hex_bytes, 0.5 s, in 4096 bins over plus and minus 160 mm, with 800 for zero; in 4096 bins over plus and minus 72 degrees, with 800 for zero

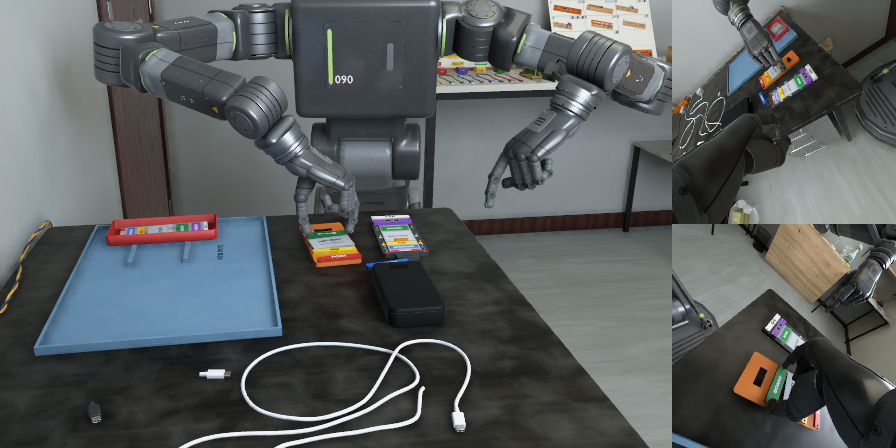R -16 387 1033, 0 100 -1, 99 0 15, 34, tips 15 13 124, 15 80 125, 6 44 74, -10 40 66, -22 39 59. L 296 339 1022, 11 99 2, 97 -11 23, 0, tips 33 -77 94, 28 -109 121, 6 -41 64, -10 -37 59, -22 -37 55. Base. Camera 1161, 0 35 94, 100 1 0

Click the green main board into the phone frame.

7FD8067FE800800800D778028277FB7FF7AB800800800800800800800800800800800800800800800800FFF800800800800800800800800800800800800800800800800800800
